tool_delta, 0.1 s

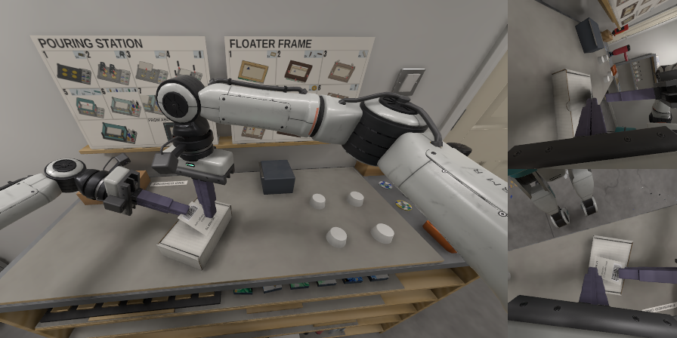R -106 322 276, 0 100 0, -95 0 32, 0. L -183 343 296, 91 42 -3, 42 -90 -14, 0. Base. Head -12 35. Camera 1291, 0 58 81, 100 0 0

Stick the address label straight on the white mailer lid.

R500511527500500500501 L500487503500500500499 B500500500 E500500
